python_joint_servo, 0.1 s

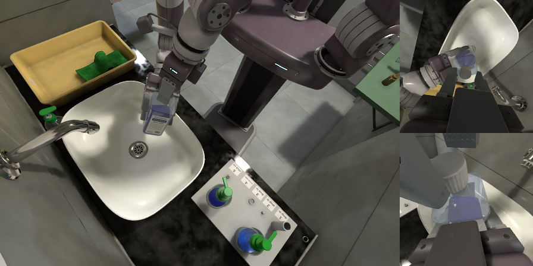R joints 7 28 48 105 -34 -63 -22, 500 -130 970, 78 41 -47, 58 -75 32, 67. L joints -36 21 26 81 1 34 137, 467 -109 1086, 25 -19 -95, 95 22 21, 44. Torso joints 781. Base. Camera 679 83 1476, -40 -16 -90, -59 79 13
right.servo_j([0.118, 0.493, 0.838, 1.832, -0.593, -1.097, -0.386])
right.gripper.move(0.067)
left.servo_j([-0.629, 0.366, 0.447, 1.412, 0.015, 0.593, 2.395])
left.gripper.move(0.044)
torso.move(0.781)
base.move(0.000, 0.000, 0.000)

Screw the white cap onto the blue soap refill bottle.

right.servo_j([0.118, 0.491, 0.839, 1.834, -0.593, -1.099, -0.386])
right.gripper.move(0.061)
left.servo_j([-0.631, 0.378, 0.459, 1.413, 0.014, 0.567, 2.395])
